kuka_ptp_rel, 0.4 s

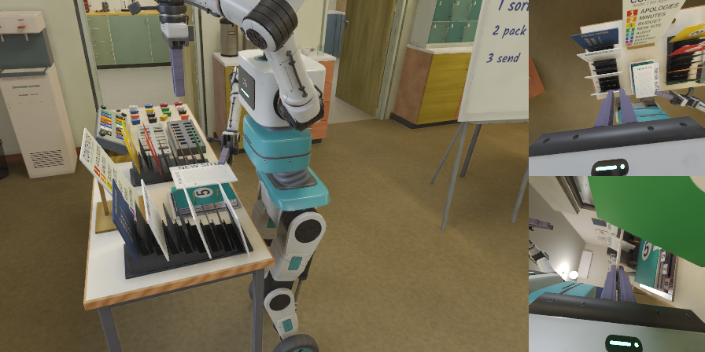R joints -15 74 -58 120 17 42 -90, 214 -98 912, 35 94 1, 6 -1 -100, 4. L joints 150 31 -111 94 -40 101 -118, 361 146 1267, 0 0 -100, 6 -100 0, 14. Torso joints 399. Base. Camera 425 1107 1540, -26 -83 -49, -96 29 3

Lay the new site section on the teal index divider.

R: PTP_REL {A1 -0.65, A2 -2.52, A3 -0.34, A4 -3.55, A5 0.30, A6 0.95, A7 -0.15}
R: GRIP(0.5)
